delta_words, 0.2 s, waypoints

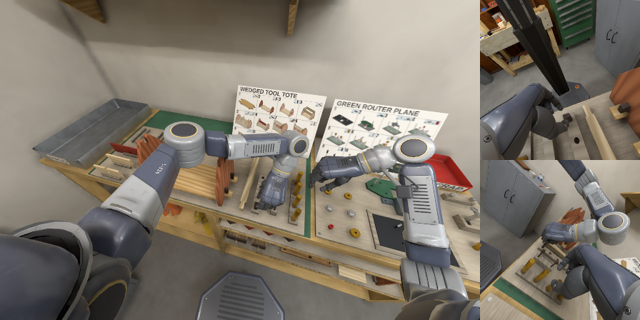R 252 451 278, -18 98 3, -97 -18 19, 11, tips 15 29 124, 15 66 125, 7 43 74, -10 40 66, -21 39 59. L 67 528 269, -26 96 14, 19 -9 98, 11, tips 15 -29 124, 15 -66 126, 7 -44 74, -10 -40 66, -21 -39 59. Base. Head 9 49. Camera 624, 0 75 66, 100 0 0

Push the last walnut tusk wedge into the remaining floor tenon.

R right 0 open 1t500500500i499500500m500500500l500500500 L left 1 down 14 open 1t500499500i500500500m500500500r500500500l499500500 B500500500
